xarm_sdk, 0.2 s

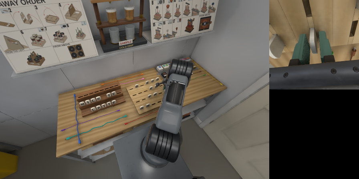R 453 -355 46, 0 0 -100, 100 2 0, 21. Base. Camera 10 137 804, 57 -24 -79, -38 -92 0
arm.set_servo_cartesian([453.5, -355.2, 45.8, 179.9, 0.0, 90.9])
arm.set_gripper_position(193)
base.move(0.0, 0.0, 0.0)

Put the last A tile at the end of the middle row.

arm.set_servo_cartesian([453.5, -355.2, 42.7, 179.8, 0.1, 90.9])
